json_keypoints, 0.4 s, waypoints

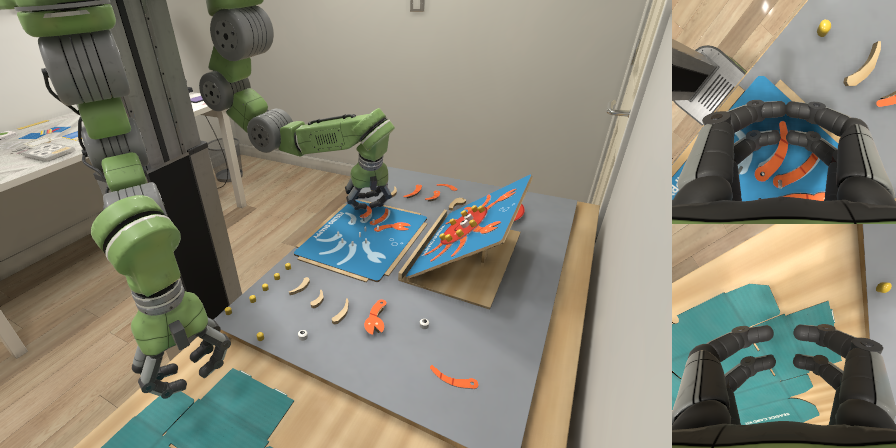R 419 -391 74, 0 0 -100, 36 93 0, 19, tips 18 -18 131, 18 18 131, -18 18 131, -18 -18 131. L 374 260 29, -23 26 -94, 75 66 0, 0, tips 18 8 130, 18 -5 130, -18 -11 131, -18 11 131. Base. Camera 845 -610 580, -47 71 -53, 85 52 -6
{"right": {"points": [418.5, -391.6, 194.1, 411.5, -409.7, 74.1, 425.5, -373.2, 74.1], "thumb": [18.4, -17.5, 130.8], "index": [18.4, 17.5, 130.6], "middle": [-18.4, 17.5, 130.6], "ring": [-18.4, -17.5, 130.6]}, "left": {"points": [401.3, 229.2, 141.9, 381.1, 267.0, 29.4, 366.0, 253.9, 29.4], "thumb": [18.4, 7.9, 130.2], "index": [18.4, -5.1, 130.2], "middle": [-18.4, -11.0, 131.2], "ring": [-18.4, 10.6, 131.4]}, "base": [0.0, 0.0, 0.000]}

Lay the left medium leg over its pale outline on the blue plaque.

{"right": {"points": [418.7, -391.6, 193.8, 411.7, -409.7, 73.8, 425.7, -373.4, 73.8], "thumb": [18.4, -17.4, 130.2], "index": [18.4, 17.8, 130.8], "middle": [-18.4, 17.8, 130.8], "ring": [-18.4, -17.8, 130.8]}, "left": {"points": [401.2, 228.6, 132.2, 381.2, 266.5, 19.6, 366.1, 253.3, 19.7], "thumb": [18.4, 6.5, 129.7], "index": [18.4, -2.4, 128.2], "middle": [-18.4, -6.9, 128.8], "ring": [-18.4, 6.2, 128.3]}, "base": [-0.2, 0.0, 0.000]}
